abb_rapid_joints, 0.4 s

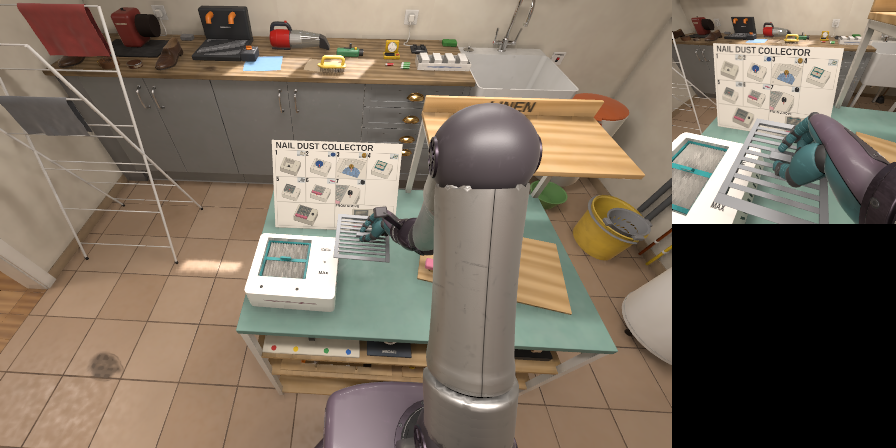R joints -6 38 -10 118 -55 -37 82, 550 104 180, 7 59 -81, 99 -12 0, 7, tips 14 31 124, 16 60 125, 7 45 63, -10 43 57, -22 41 51. Torso joints 805. Base. Camera 20 157 846, 64 3 -76, 4 -100 0
MoveAbsJ [-5.8,38.1,-9.9,117.8,-55.2,-36.5,81.8], vmax, fine, tool0;
g_MoveTo 6.8;
Set_thumb [13.9,30.8,124.1];
Set_index [16.3,60.4,125.3];
Set_middle [6.8,44.7,63.3];
Set_ring [-10.2,42.7,56.5];
Set_little [-21.9,41.3,51.2];
Set_torso [804.6];
Set_base [0.0,0.0,0.0];

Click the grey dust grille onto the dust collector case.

MoveAbsJ [-22.8,39.1,-8.6,117.5,-34.6,-31.0,74.2], vmax, fine, tool0;
g_MoveTo 0.0;
Set_thumb [15.6,42.2,121.0];
Set_index [17.1,50.0,121.9];
Set_middle [6.7,44.9,63.6];
Set_ring [-10.3,42.9,56.3];
Set_little [-21.5,41.3,51.1];
Set_base [0.0,-0.1,0.0];
